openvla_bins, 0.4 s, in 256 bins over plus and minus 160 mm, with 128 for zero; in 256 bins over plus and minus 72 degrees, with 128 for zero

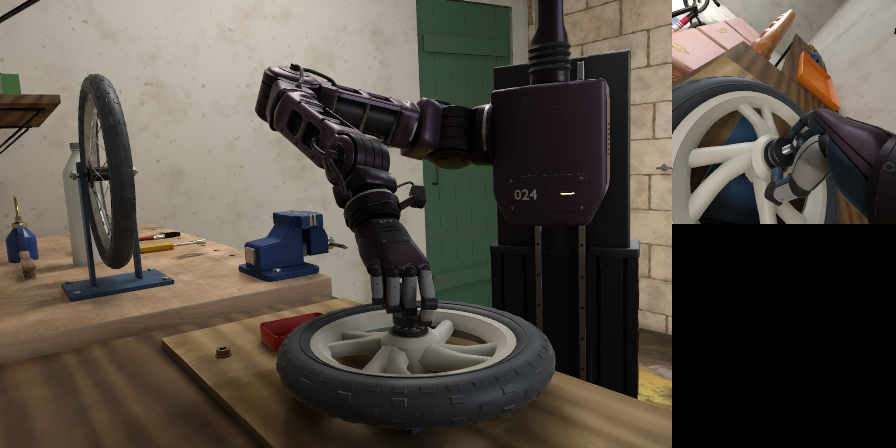R 78 109 589, 5 99 12, 32 10 -94, 25, tips 13 13 90, 14 65 91, 5 36 58, -9 34 52, -18 34 47. Base. Camera 278, -6 -99 -12

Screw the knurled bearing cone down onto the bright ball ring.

128 129 127 125 71 121 82 128 128 128 128 128 128 128 128 128 128 128 128 128 127 129 128 128 128
